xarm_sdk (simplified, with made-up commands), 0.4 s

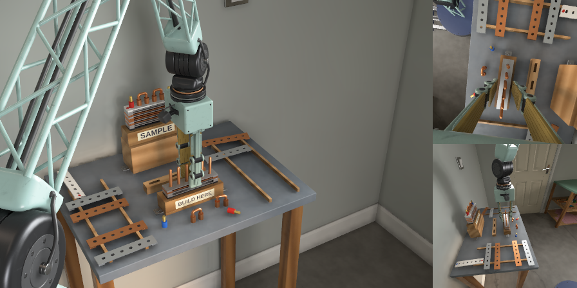R 553 -544 892, 0 2 -100, 100 0 0, 44. Base. Camera -597 18 1795, 74 -41 -53, -49 -87 -1
arm.set_servo_cartesian([553.4, -544.4, 892.1, -179.8, -0.9, 90.1])
arm.set_gripper_position(213)
base.move(0.0, 0.0, 0.0)

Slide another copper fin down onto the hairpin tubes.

arm.set_servo_cartesian([555.8, -538.4, 938.0, -179.8, -1.0, 90.1])
base.move(-0.1, 0.0, 0.0)
